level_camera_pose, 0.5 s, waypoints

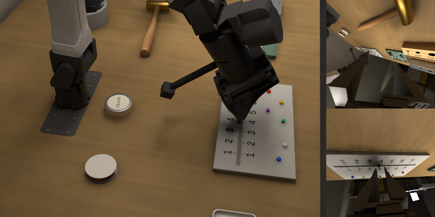R 134 589 625, 49 87 8, -14 -1 99, 20. L 21 501 1018, 25 64 -73, 78 31 54, 75. Camera 624, -1 68 73, 100 1 0
R534647406549587508486499599020 L505625505525564427578531554075

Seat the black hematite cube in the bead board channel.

R534650406551586506488500599020
